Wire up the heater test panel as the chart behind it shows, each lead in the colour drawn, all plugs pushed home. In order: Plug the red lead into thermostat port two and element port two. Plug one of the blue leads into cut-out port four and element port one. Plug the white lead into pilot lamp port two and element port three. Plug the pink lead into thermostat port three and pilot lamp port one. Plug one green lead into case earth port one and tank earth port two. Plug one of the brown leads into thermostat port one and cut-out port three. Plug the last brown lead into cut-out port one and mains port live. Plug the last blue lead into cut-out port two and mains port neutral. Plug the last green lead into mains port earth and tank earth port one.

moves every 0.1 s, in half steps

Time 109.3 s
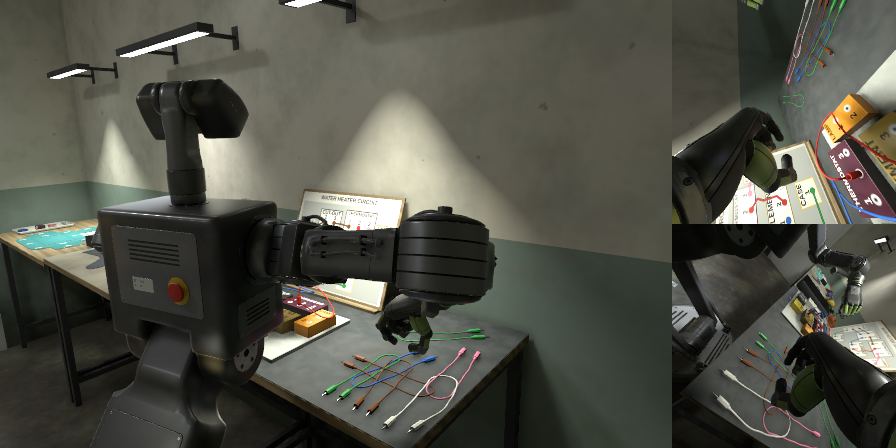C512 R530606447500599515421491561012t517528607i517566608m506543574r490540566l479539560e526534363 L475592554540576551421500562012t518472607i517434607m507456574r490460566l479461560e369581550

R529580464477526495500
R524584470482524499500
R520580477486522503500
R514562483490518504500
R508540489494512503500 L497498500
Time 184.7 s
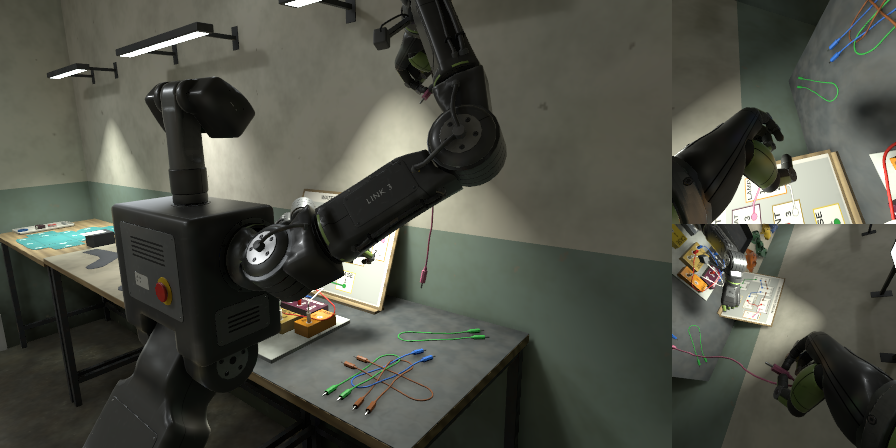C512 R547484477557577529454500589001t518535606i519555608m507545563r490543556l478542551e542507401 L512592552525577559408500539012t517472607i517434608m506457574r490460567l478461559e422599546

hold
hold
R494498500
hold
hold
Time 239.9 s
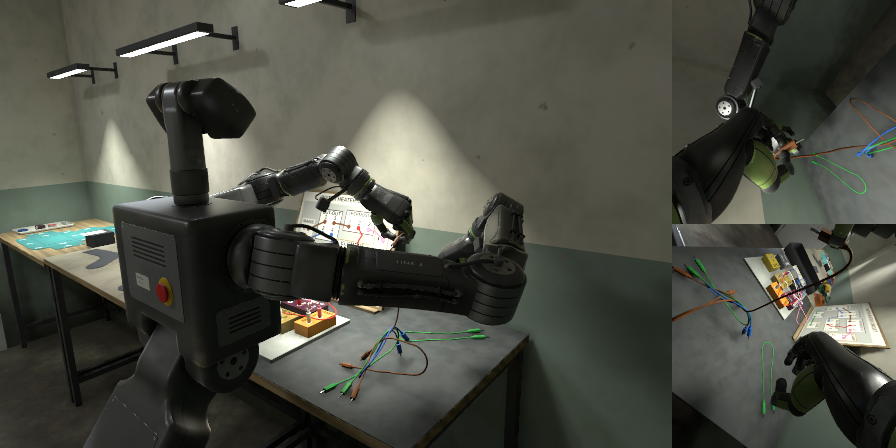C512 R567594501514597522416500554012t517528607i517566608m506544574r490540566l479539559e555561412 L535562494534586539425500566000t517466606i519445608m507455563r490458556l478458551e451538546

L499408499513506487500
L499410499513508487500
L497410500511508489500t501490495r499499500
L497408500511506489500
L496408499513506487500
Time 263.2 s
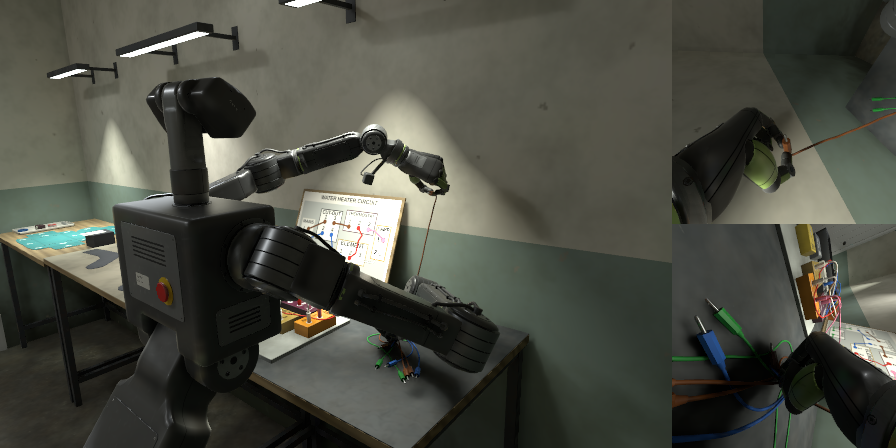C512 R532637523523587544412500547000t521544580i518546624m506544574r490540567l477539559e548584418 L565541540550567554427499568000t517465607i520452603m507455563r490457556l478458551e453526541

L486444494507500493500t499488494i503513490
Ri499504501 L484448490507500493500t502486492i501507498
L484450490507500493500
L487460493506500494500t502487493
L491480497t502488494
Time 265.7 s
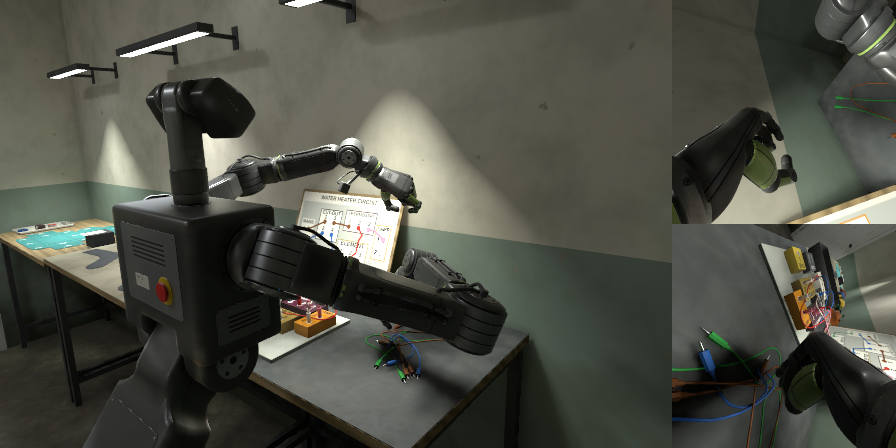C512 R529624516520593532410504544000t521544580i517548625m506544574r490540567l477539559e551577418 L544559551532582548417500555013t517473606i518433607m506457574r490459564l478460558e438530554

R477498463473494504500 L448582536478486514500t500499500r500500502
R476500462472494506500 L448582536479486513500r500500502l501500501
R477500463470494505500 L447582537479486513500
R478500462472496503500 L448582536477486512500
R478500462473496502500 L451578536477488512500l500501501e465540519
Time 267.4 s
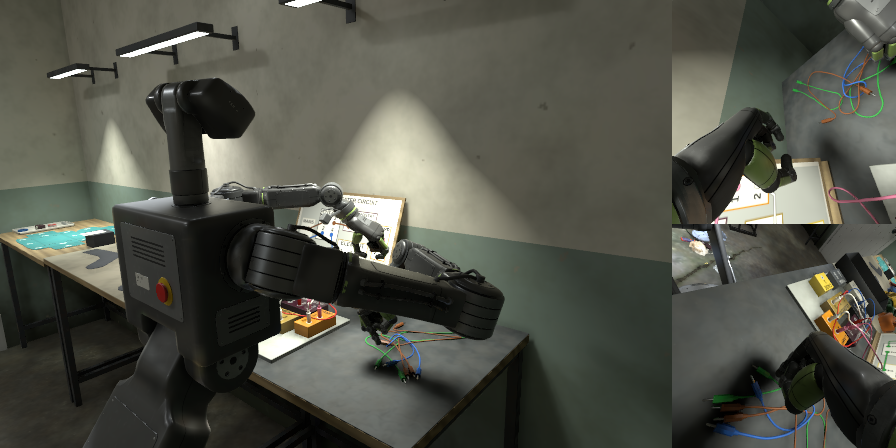C512 R521625499515599495407516534000t521544580i517548625m506544574r490540567l477539559e552573423 L523593565510597524408500539012t517472606i518433608m506457574r490460566l478461560e422548564

R499498499
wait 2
Rt500500504i499505501
Rt499496522i498521504
Rt496476541i497541503l501500500
Rt495452538i498551499
Rt496449520i500539495l501500500
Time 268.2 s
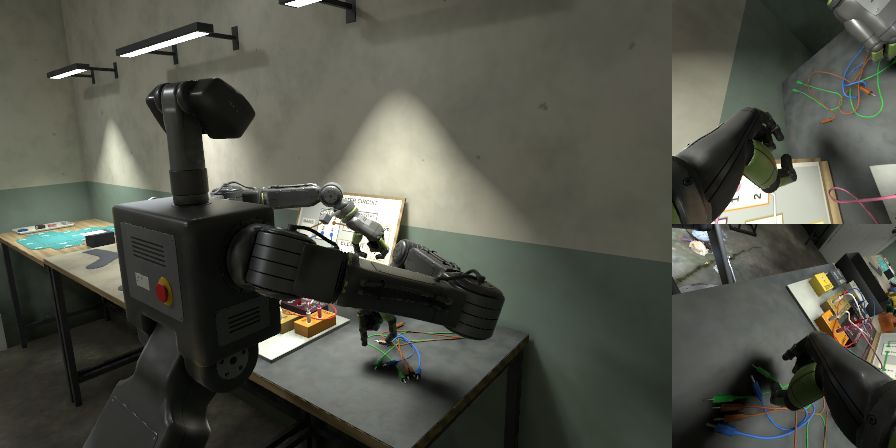C512 R521625499515599495407516534041t517512624i515592627m506544574r490540567l478539559e552573423 L523593564510597524408500539012t517472606i518433608m506457574r490460566l478461560e422548564

Rt498466503
Rt499485498
hold
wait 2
R499500499t500501500i499500500
R499508499t500511501i499489500
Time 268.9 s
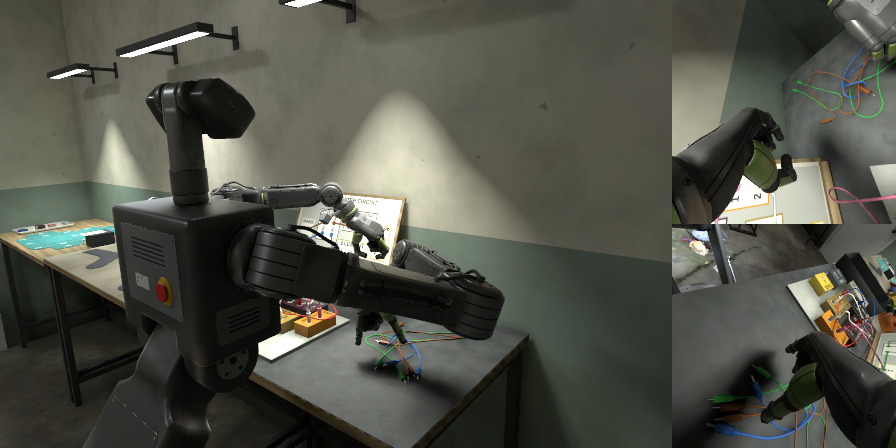C512 R521625499515599495407515534068t515489623i515600625m506544574r490540566l478539559e552573423 L523593564510597524408500539012t517472606i518433608m506457574r490460566l478461560e422548564

R499518499t500515501e499502504
R497520500t500514498i500491497
R497518500t500511492i501491487
Rt500513483i501489482
R499502499i501490486
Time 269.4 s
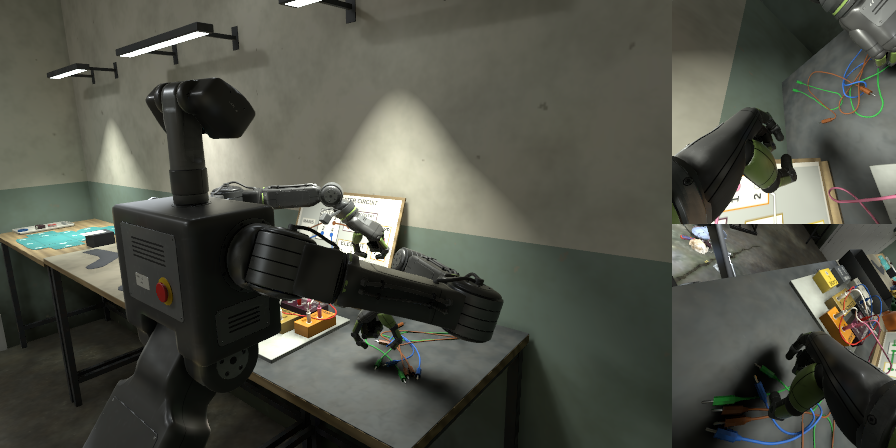C512 R520630499515599495407516534034t516513613i516579611m506544574r490540566l478539559e552575423 L523593565510597524408500539012t517472606i518433608m506457574r490460566l478461560e422548564

Rt501511490i501490494
Rt501511496i501490499
Rt502510499i501495500
Rt501508500i501495500
Rt499497500i500498499m500500499r500500499
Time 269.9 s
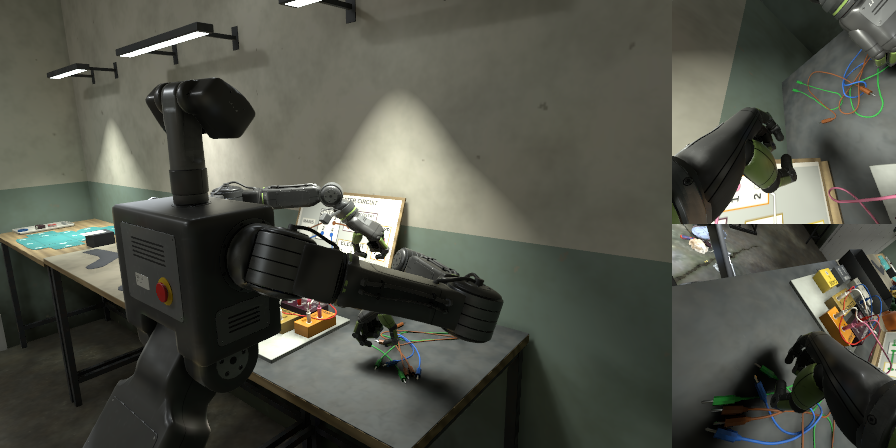C512 R521630499515599495407516534016t517526607i517569608m506544574r490540566l478539559e552575423 L523593564510597524408500539012t517472606i518433608m506457574r490460566l478461560e422548564

Rt499497500i500497500m500499500
Rt500500499m500499500
Rt501503500m500500501
Rt501504500m500501500
R499506499t501502499i501496498m500501499
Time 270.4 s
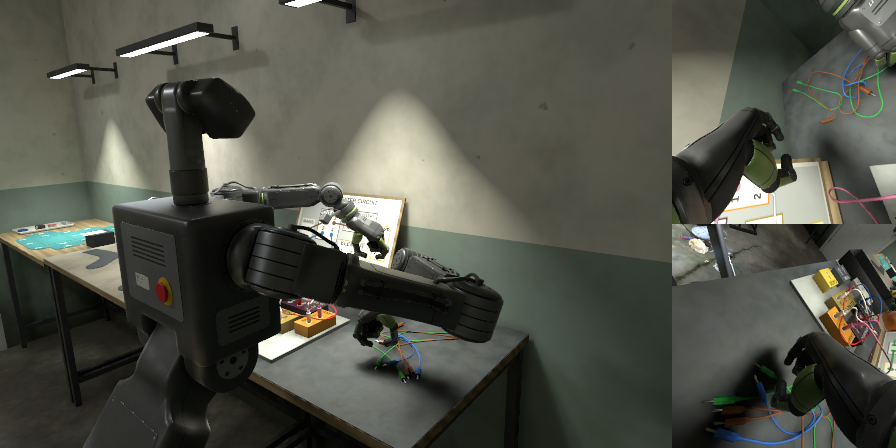C512 R521630499515599495407516534013t517527607i517566608m506544574r490540566l478539559e552575423 L523593565510597524408500539012t517472606i518433608m506457574r490460566l478461560e422548564

R500524497500504500500t500501499i500498499m500500499
R499538496500506500500t500504498i501495498m500500498r500501498l501500498
R500542497500506500500t500500501i500502501m500500501r500500501l501500500
R500538497t500500501r500500501
R500528497i499503501l500500501
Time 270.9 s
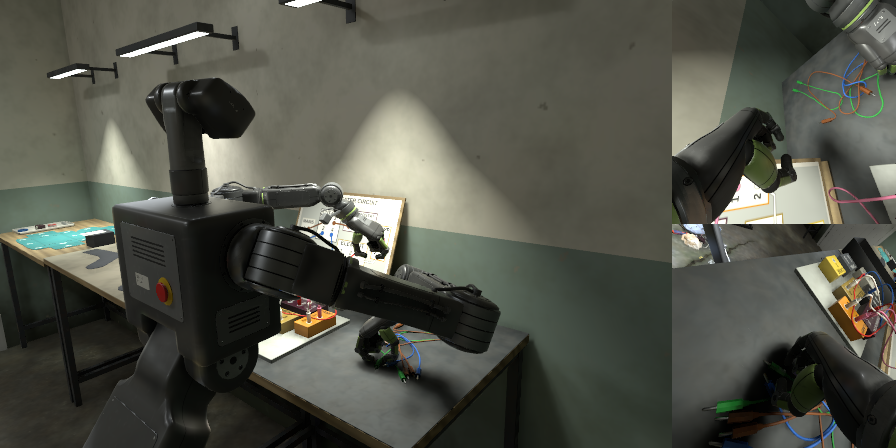C512 R521640499514599494409515537011t517528606i518566608m506544574r490540566l479539559e550579422 L523593564510597524408500539012t517472606i518433608m506457574r490460566l478461560e422548564

R497516497
R497506500
hold
hold
Ri499502502
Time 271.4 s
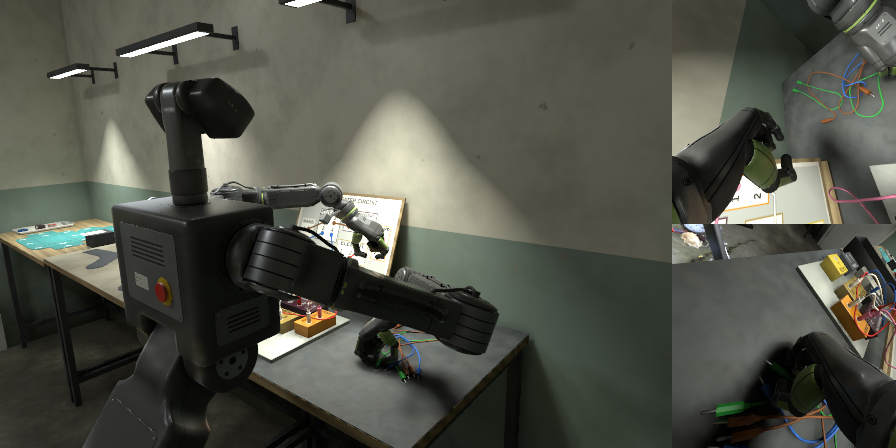C512 R521641499514599494408515537011t517528606i518565606m506544574r490540566l479539559e550580422 L523593564510597524408500539012t517472606i518433608m506457574r490460566l478461560e422548564

R497502497
R494498500500500503500i499503502
R490498502503500508500i499503502
R489498503506502511500
R490500502504502510500
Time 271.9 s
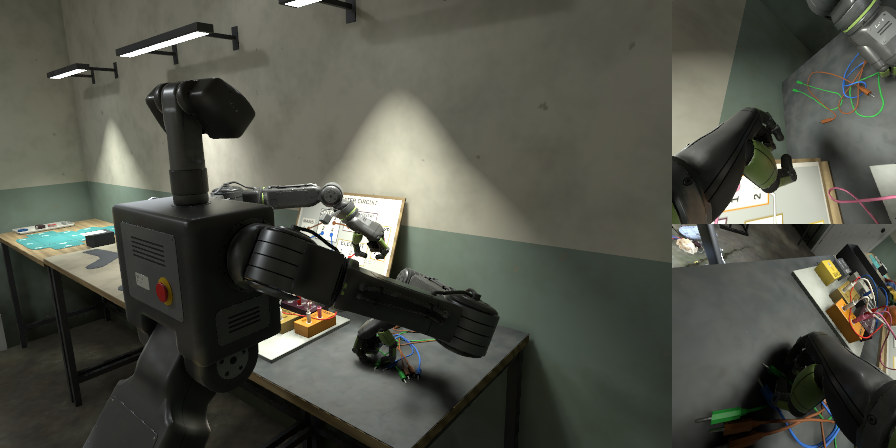C512 R519641500509600497408509538013t517528606i517567609m506544574r490540566l479539559e550580421 L523593564510597524408500539012t517472606i518433608m506457574r490460566l478461560e422548564

R490502502504500510500t501499501i500500499
R493502501503500508500i501499499
R496502499501500504500i500499499
hold
hold
Rt500501499i501495500
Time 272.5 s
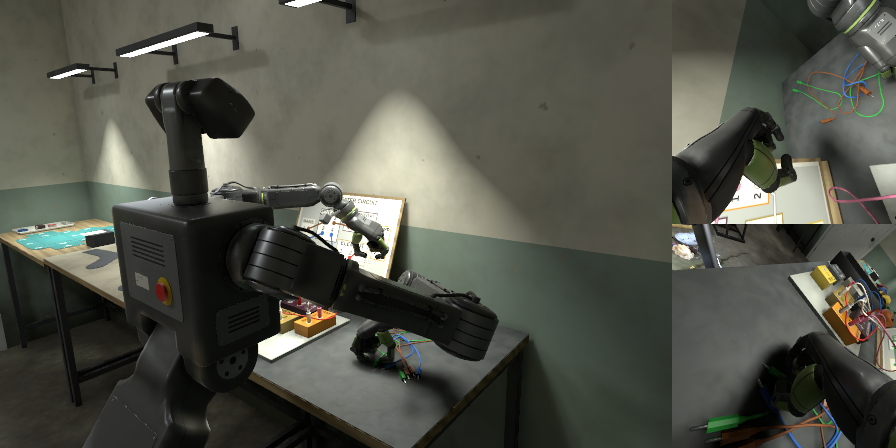C512 R518641500505600498408505538013t517527607i517567608m506544574r490540566l479539559e549581421 L523593565510597524408500539012t517472606i518433608m506457574r490460566l478461560e422548564

hold
Ri501495500
Ri500495500
Ri500495500
Ri500495500
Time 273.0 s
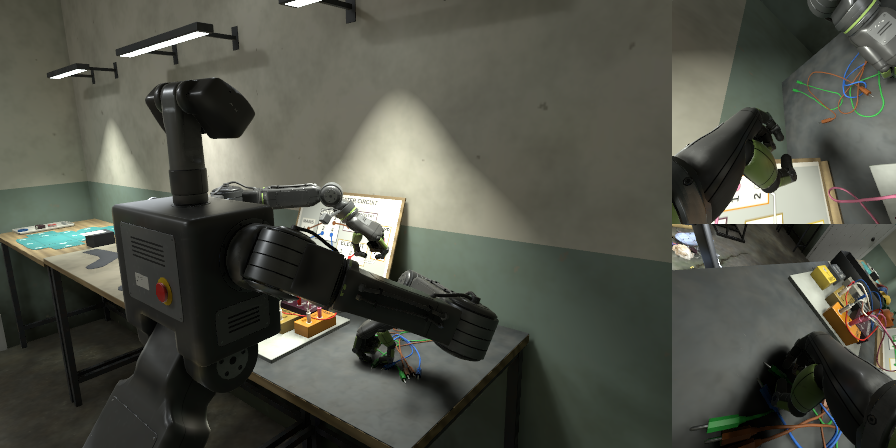C512 R518641500505600498408505538009t517528606i518559608m506544574r490540566l479539559e549581421 L523593565510597524408500539012t517472606i518433608m506457574r490460566l478461560e422548564

Ri500495500
Ri500495500
Ri501495500
Rt500502500i500498499
Rt501506499i501497497m500500497r500500498l500500498
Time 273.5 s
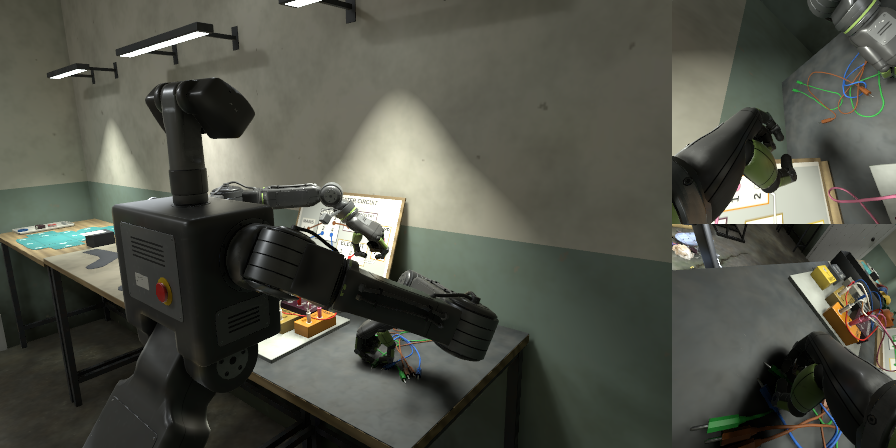C512 R518641500505600498408505538005t517528606i519553608m506544574r490540566l479539559e549581421 L523593564510597524408500539012t517472606i518433608m506457574r490460566l478461560e422548564

Rt501508498i501495496r500500497l501500497
R497502497500500503500m500500497
R496502499501500504500m500500497r500500497l501501497
R494504500503500506500m500500497r500500497
R493506501503500506500t500502498m500500497l500500498
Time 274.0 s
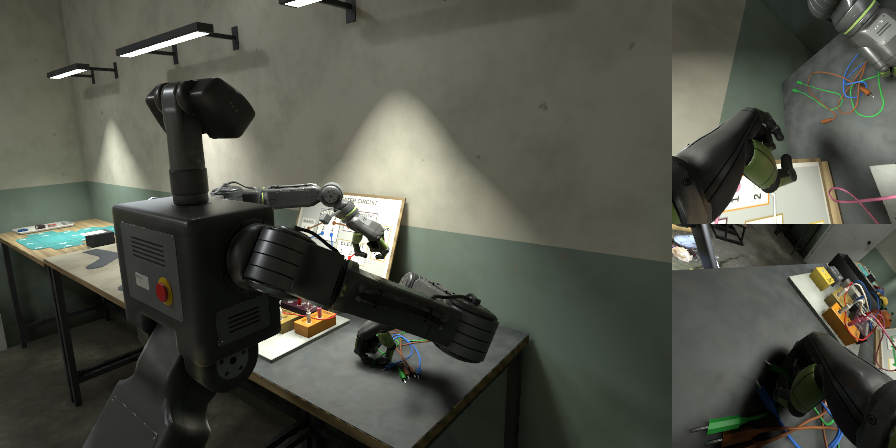C512 R518641500502600499408502538001t518533606i519554608m506544569r490540562l479540555e549582420 L523593564510597524408500539012t517472606i518433608m506457574r490460566l478461560e422548564

R492506500m500500497r500500497l500500498
hold
Rm500500497r500501497l500501498
hold
Rm500500497r500501498l500501498
R496494499t500506497i502490495m500501498r500501499l500501499
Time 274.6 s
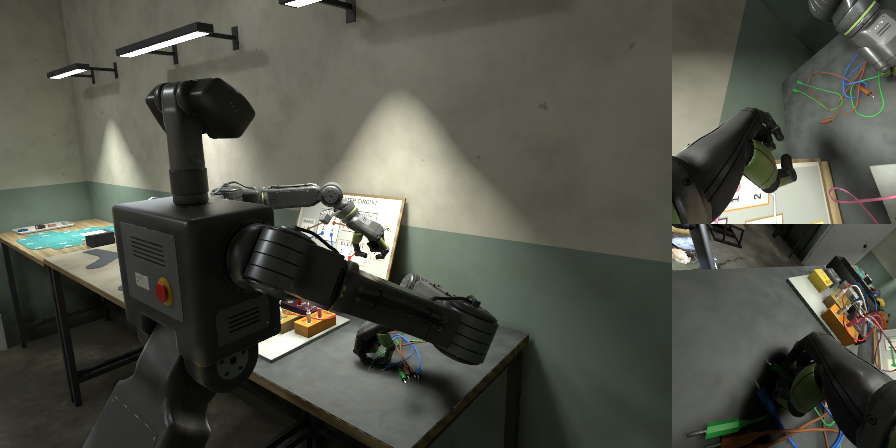C512 R517641501501600500408501539001t518533606i519554607m507544565r490541558l478541552e549583420 L523593564510597524408500539012t517472606i518433608m506457574r490460566l478461560e422548564

R496476499t500508496i503488493
R501454501501500501500t500507496i503489493m500501499r499501499
R504438504503500500500t499503497i502492495l500501499e511470500
R513430510504500499500t499501498i502493496r500501499
R523426517507502496500r500501499
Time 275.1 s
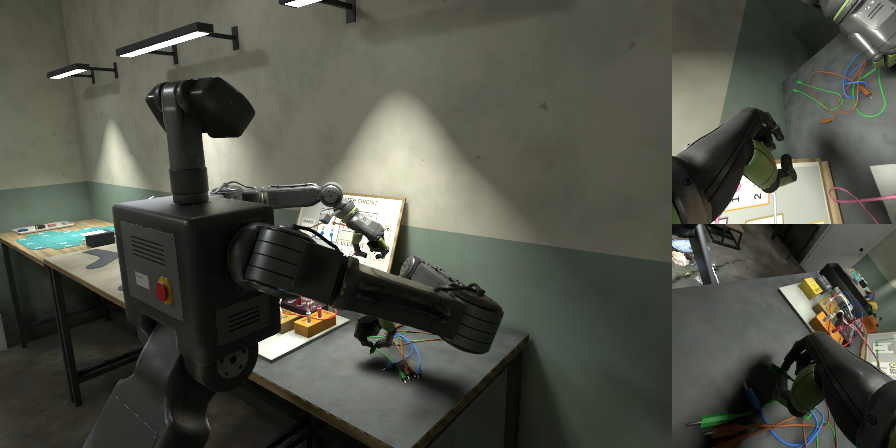C512 R518629502501600502408500538001t518533606i520554608m507545563r490542556l478542551e551577420 L523593564510597524408500539012t517472606i518433608m506457574r490460566l478461560e422548564

R531428522510502496500
R538426527513502496500
R541426529514504494500
R540426528513504493500
R534424525513504493500
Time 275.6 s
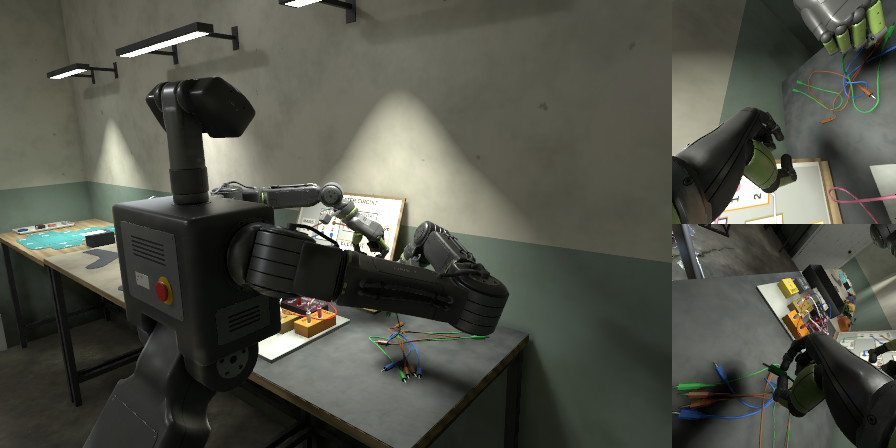C512 R529609510506599513409500541002t517533606i520554608m507545563r490543556l478542551e553570422 L523593564510597524408500539012t517472606i518433608m506457574r490460566l478461560e422548564

R530418521514504494500t500503498e509462511
R521416515511504494500t500504497i500492494
R516412510511504494500t500505497i500490494
R506410506511502494500t500507496i501489493
R501410501511502494500t500508495i501488492
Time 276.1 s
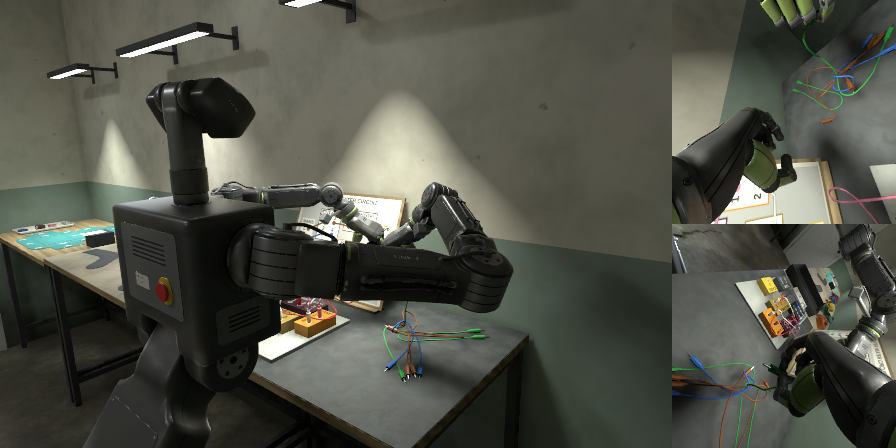C512 R535586514511596524410500544001t517533607i523554609m507545563r490543556l478542551e555560423 L523593564510597524408500539012t517472606i518433608m506457574r490460566l478461560e422548564

R499412499510504496500t501509494i499488491
R499410499508504494500i500487491
R499410499508502494500e502458510
R499410499510502496500i503487491e501458507
R499410499510502496500e499458510
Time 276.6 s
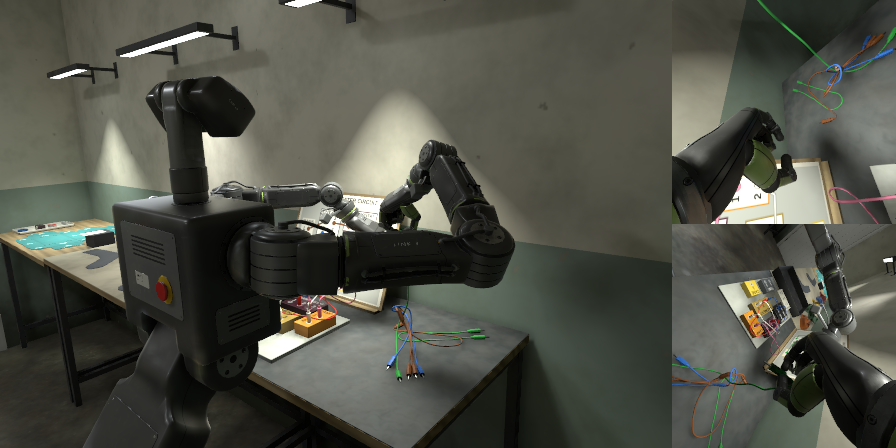C512 R536564515516594531411500546002t518533607i519554609m507545563r490543556l478542551e556550424 L523593565510597524408500539012t517472606i518433608m506457574r490460566l478461560e422548564

R497412497508502494500e497460514
R496408499511504494500e496458516
R497408500511504494500e494454514
R499412499508502494500
R499410499510502496500t500507495i503489493r500501500
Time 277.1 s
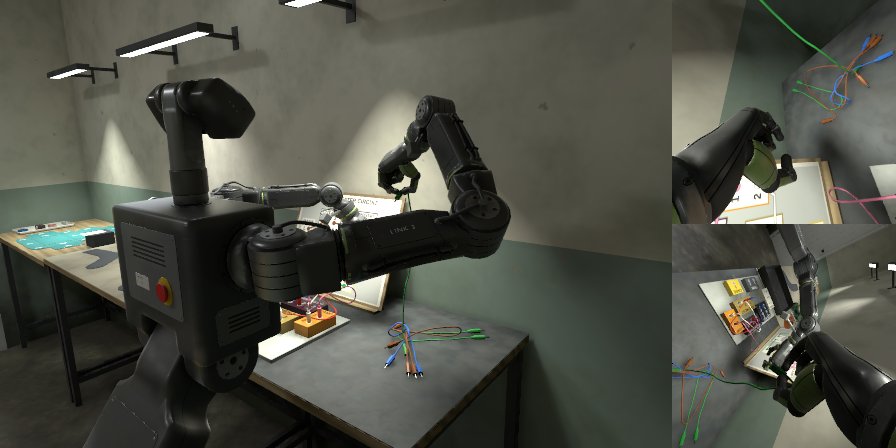C512 R536539515521590539413500549002t518533607i519554609m507545563r490543556l478542551e554538427 L523593564510597524408500539012t517472606i518433608m506457574r490460566l478461560e422548564

R497412497511504494500t499503496i501492495
R497410497510504493500t499504496i502490494
R497408497508502494500t500506495i503489493
R497410500508502494500t499505496i502490494e480444514
R499410499510502493500t499502497i501493495e479444513
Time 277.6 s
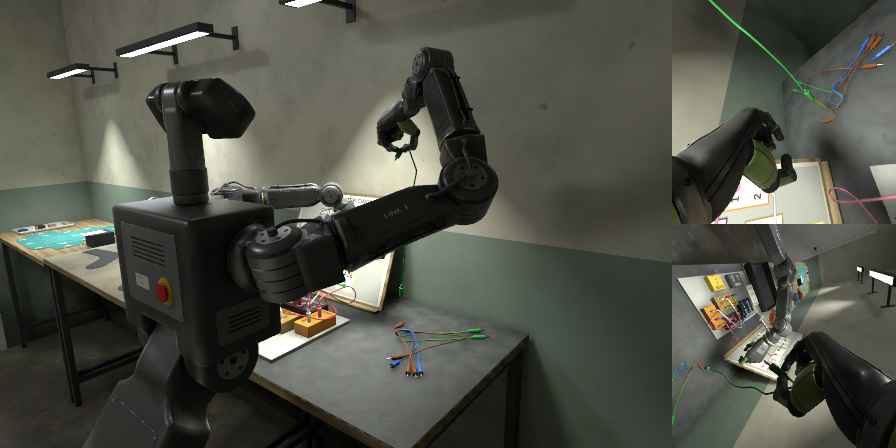C512 R537512515527584547414499551002t518533607i519554609m507545563r490543556l478542551e550524431 L523593564510597524408500539012t517472606i518433608m506457574r490460566l478461560e422548564

R497410497510504493500i502493495
R497412497511504494500
R497412497511502494500
R499422499508502494500
R497442497504502496500
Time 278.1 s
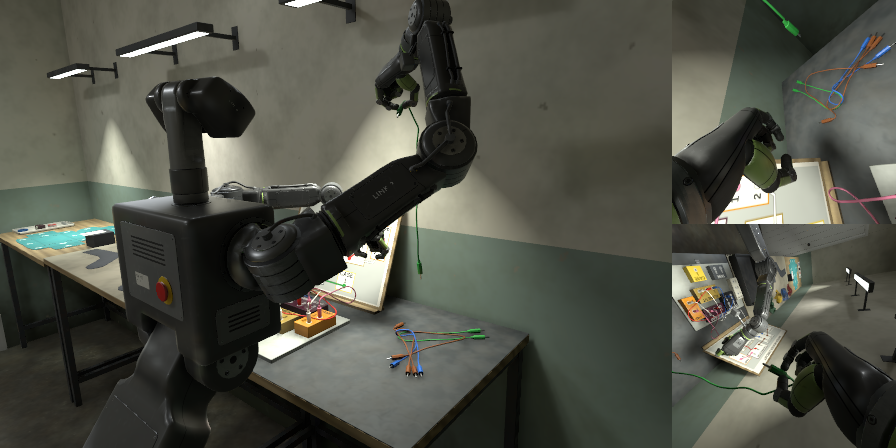C512 R537489515533578553415499553002t517533606i520554608m507545563r490543556l478542551e543510436 L523593564510597524408500539012t517472606i518433608m506457574r490460566l478461560e422548564

R497466497503502497500
R499486499
hold
hold
hold
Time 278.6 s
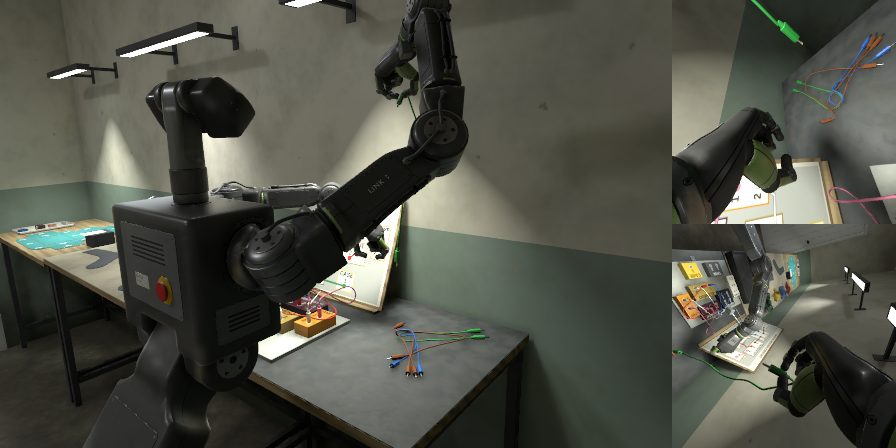C512 R537485515534577554416500554002t517533606i520554608m507545563r490543556l478542551e540507437 L523593565510597524408500539012t517472606i518433608m506457574r490460566l478461560e422548564

R496498499
hold
hold
hold
hold
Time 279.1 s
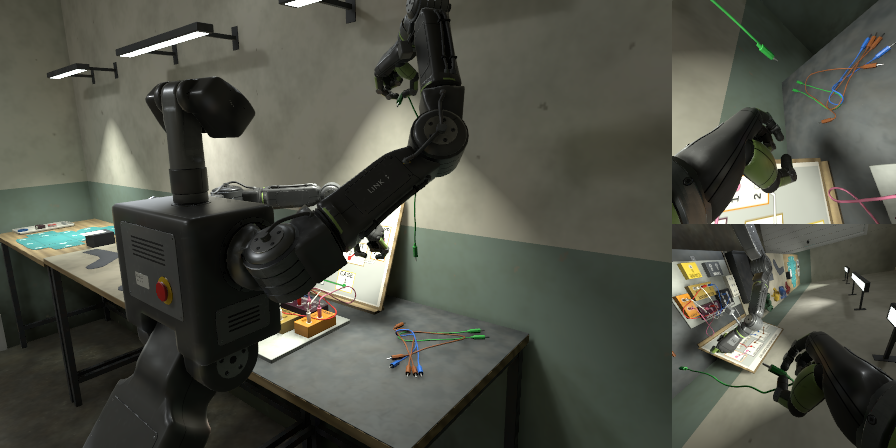C512 R537485515534577554416500554002t517533606i520554608m507545563r490543556l478542551e540507437 L523593564510597524408500539012t517472606i518433608m506457574r490460566l478461560e422548564

hold
hold
hold
hold
hold
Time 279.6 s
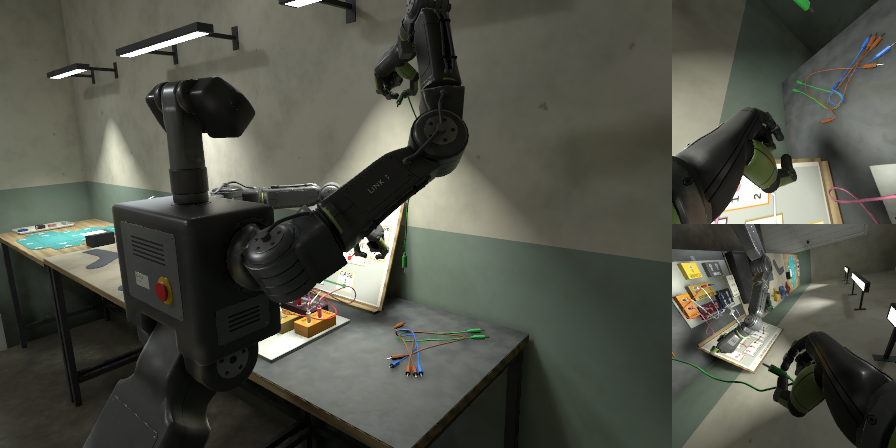C512 R537485515534577554416500554002t517533606i520554608m507545563r490543556l478542551e540507437 L523593565510597524408500539012t517472606i518433608m506457574r490460566l478461560e422548564

hold
hold
hold
hold
hold
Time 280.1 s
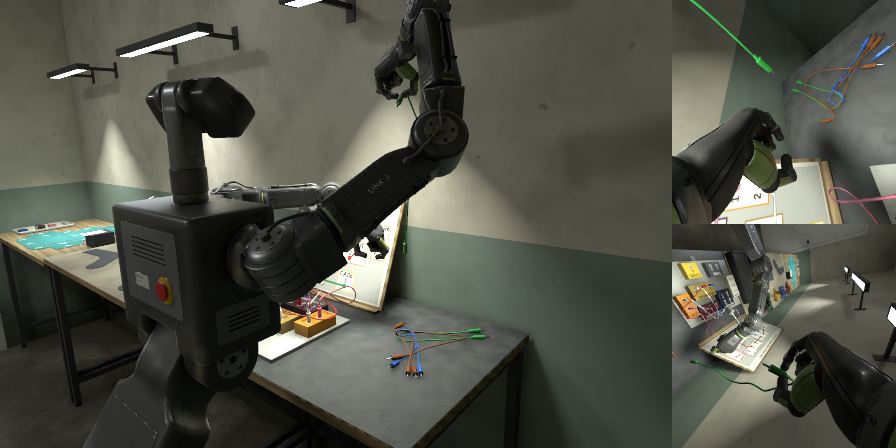C512 R537485515534577554416500554002t517533606i520554608m507545563r490543556l478542551e540507437 L523593565510597524408500539012t517472606i518433608m506457574r490460566l478461560e422548564

hold
hold
hold
hold
hold
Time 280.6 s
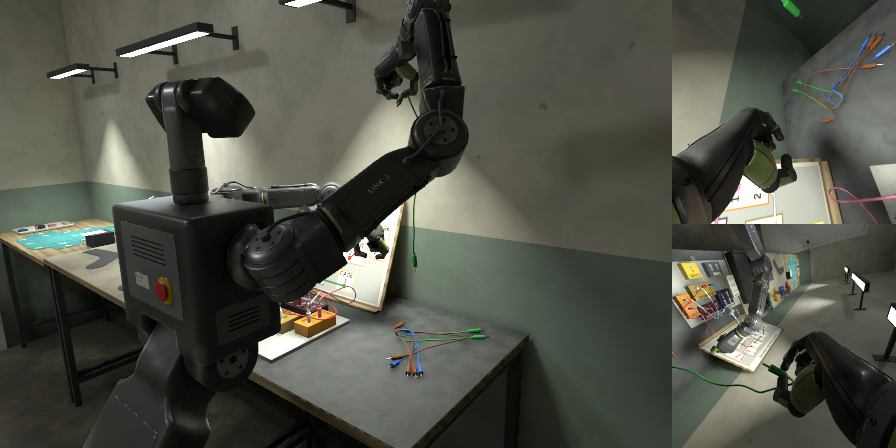C512 R537485515534577554416500554002t517533606i520554608m507545563r490543556l478542551e540507437 L523593565510597524408500539012t517472606i518433608m506457574r490460566l478461560e422548564

hold
hold
hold
hold
hold
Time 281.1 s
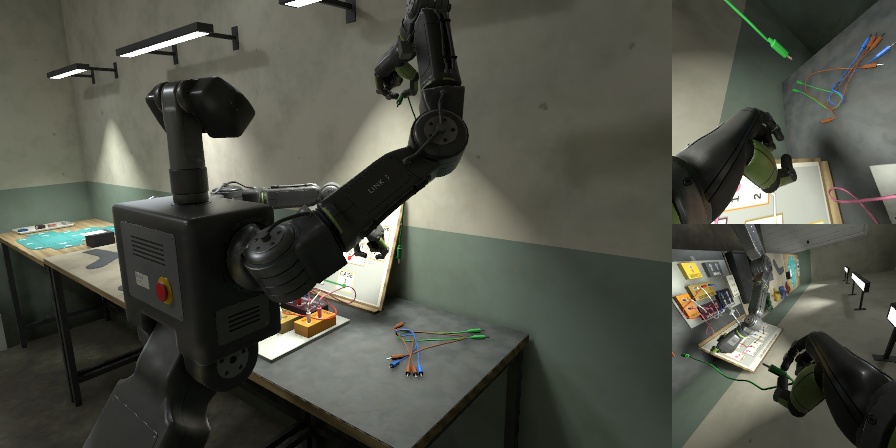C512 R537485515534577554416500554002t517533606i520554608m507545563r490543556l478542551e540507437 L523593565510597524408500539012t517472606i518433608m506457574r490460566l478461560e422548564

hold
hold
Rt501502498i500493496
hold
hold
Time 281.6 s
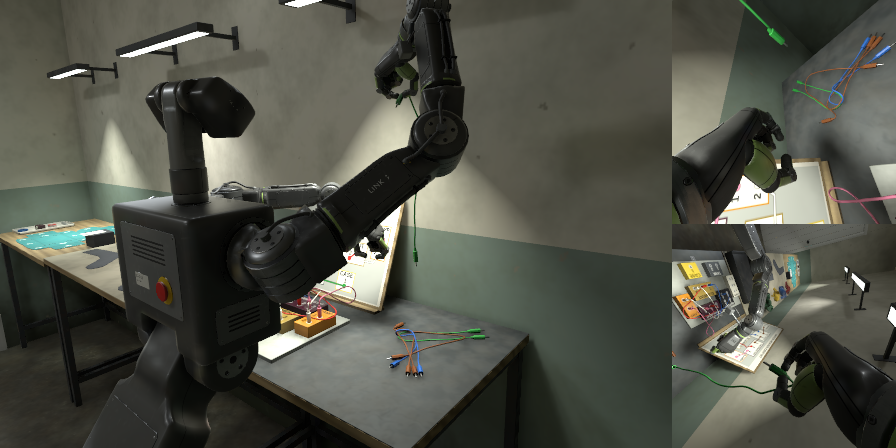C512 R537485515534577554416500554002t518532606i519554608m507545563r490543556l478542551e540507437 L523593565510597524408500539012t517472606i518433608m506457574r490460566l478461560e422548564

hold
hold
hold
hold
hold
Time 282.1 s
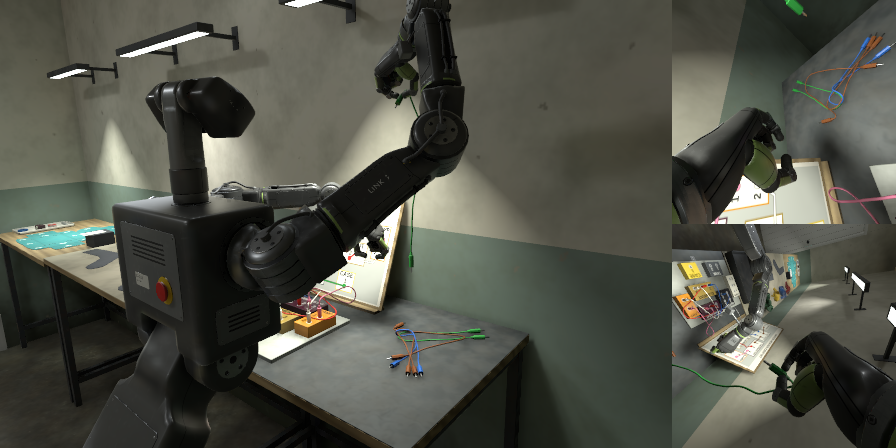C512 R537485515534577554416500554002t518532607i519554608m507545563r490543556l478542551e540507437 L523593565510597524408500539012t517472606i518433608m506457574r490460566l478461560e422548564

hold
hold
hold
hold
hold
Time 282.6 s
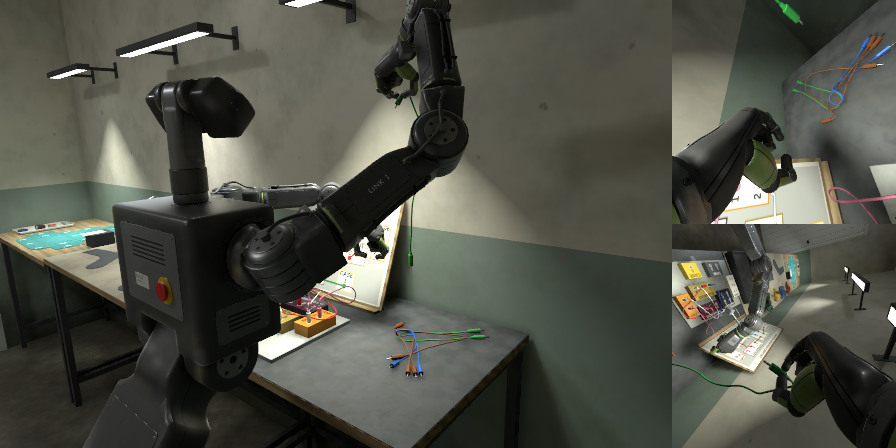C512 R537485515534577554416500554002t518532607i519554608m507545563r490543556l478542551e540507437 L523593565510597524408500539012t517472606i518433608m506457574r490460566l478461560e422548564

hold
Rt498502498
hold
hold
hold
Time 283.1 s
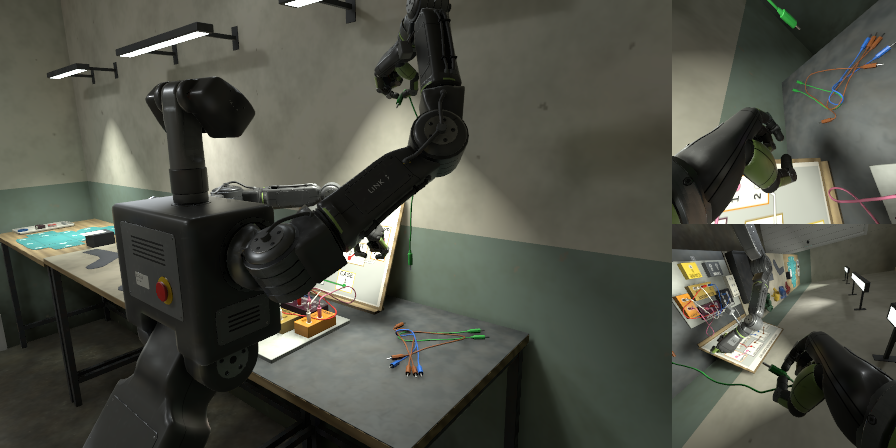C512 R537485515534577554416500554002t517532606i519554608m507545563r490543556l478542551e540507437 L523593565510597524408500539012t517472606i518433608m506457574r490460566l478461560e422548564

hold
hold
hold
hold
hold
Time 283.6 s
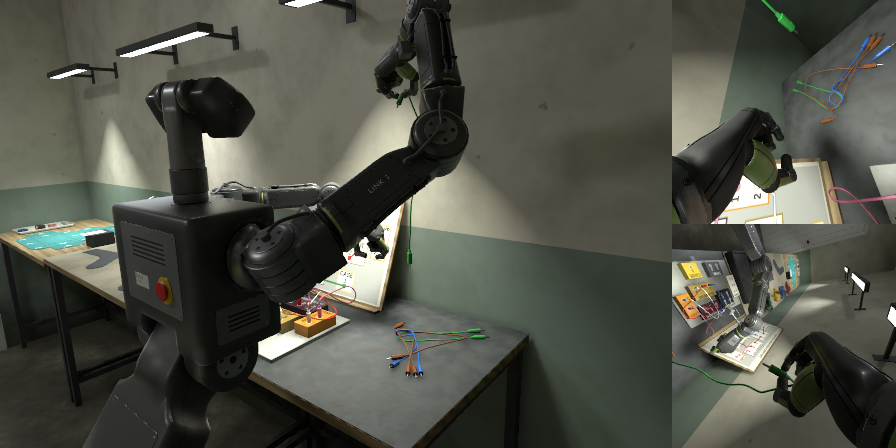C512 R537485515534577554416500554002t517532606i519554608m507545563r490543556l478542551e540507437 L523593565510597524408500539012t517472606i518433608m506457574r490460566l478461560e422548564

hold
hold
hold
hold
hold
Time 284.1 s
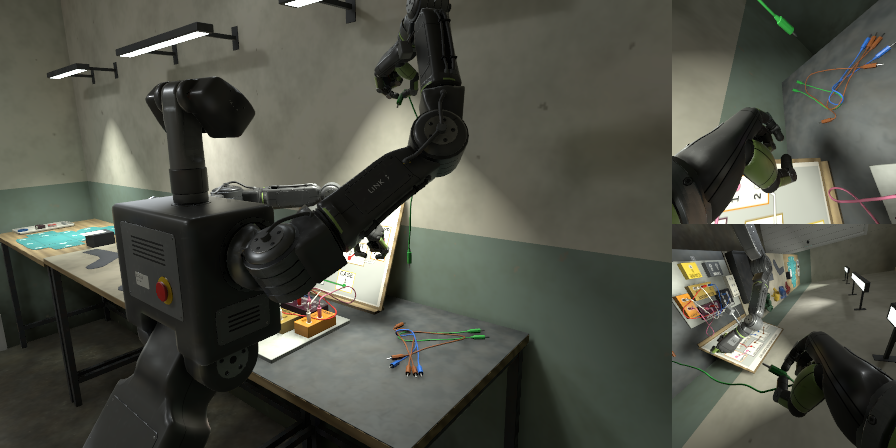C512 R537485515534577554416500554002t517532606i519554608m507545563r490543556l478542551e540507437 L523593565510597524408500539012t517472606i518433608m506457574r490460566l478461560e422548564

hold
hold
hold
hold
hold
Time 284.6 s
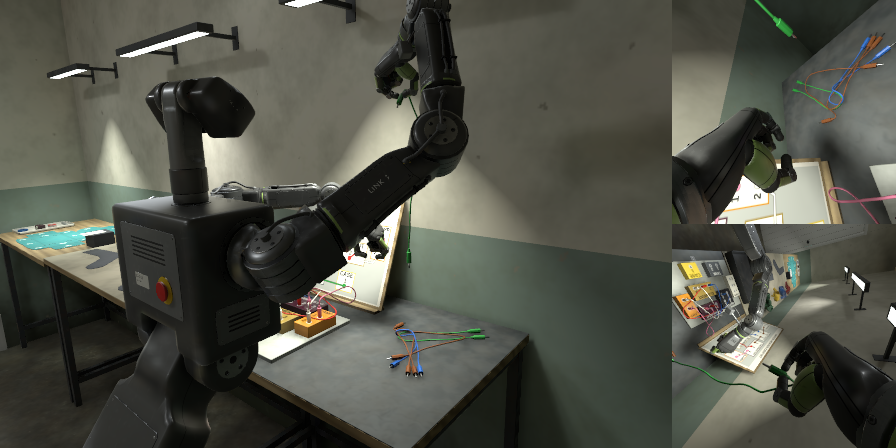C512 R537485515534577554416500554002t517532606i519554608m507545563r490543556l478542551e540507437 L523593565510597524408500539012t517472606i518433608m506457574r490460566l478461560e422548564

hold
hold
hold
hold
hold
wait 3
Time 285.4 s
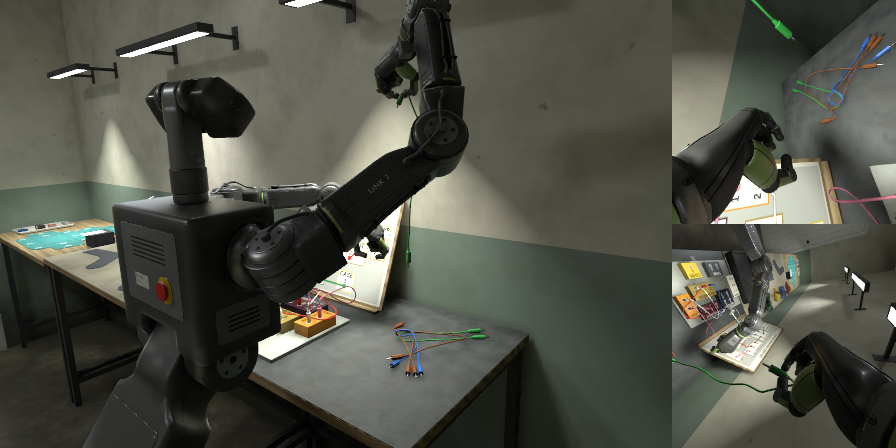C512 R537485515534577554416500554002t517532606i519554608m507545563r490543556l478542551e540507437 L523593565510597524408500539012t517472606i518433608m506457574r490460566l478461560e422548564

hold
hold
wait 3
R491498497 L482498496499502501500
R483498495 L462500493494506503500
R473498493 L438502489490512504500
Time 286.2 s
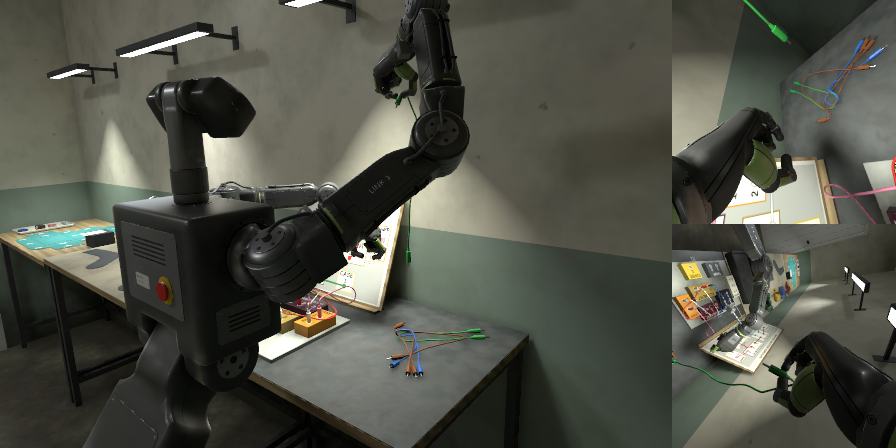C512 R536485515534577554416500554002t517532606i519554608m507545563r490543556l478542551e541507437 L520593564509597522409500541012t517472606i518433608m506457574r490460566l478461560e419548565

R465498493t499501499 L419504485487516504500
R462498493e501500490 L408504485487516507500
R462500490i501494496 L405504483486516509500
R457514489 L405504483486518509500
R452532489l501499501 L408504482486518509500
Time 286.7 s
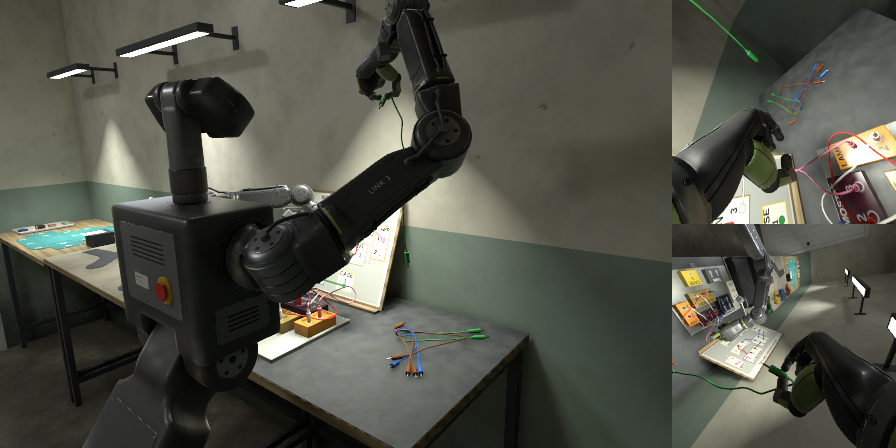C512 R527485513534577554416500554003t517532607i519554608m507545563r490543556l478542551e542508434 L498595559507599511415500553012t517472606i518433608m506457574r490460566l478461560e400552569

R445554488 L415504484487518510500
R436570485501500499500 L424502487490516510500e449502498
R433578485t499502498 L442502488493510507500e463496498
R436580485t499503498i501493496 L462500490494506506500
R443582486t500504497i502492495 L480500495
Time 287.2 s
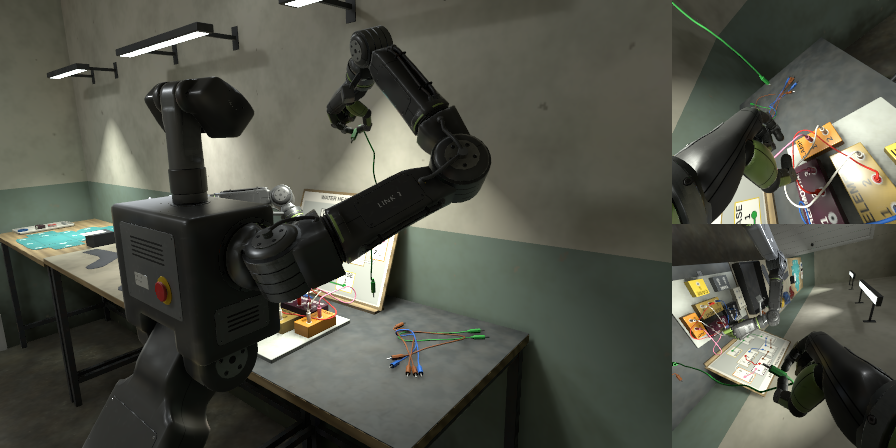C512 R509505509535576555416500554003t516532607i519554608m507545563r490543556l478541551e548518430 L477596555500600501423500564012t517472606i518433608m506457574r490460566l478461560e387553568

R452580489t500505497e514530486 L494498497499502501500
R459580490t500506496i502490493
R465580490t500506496l500501500
R466576492t500504497i500491494
R469570492t499501498i499494496
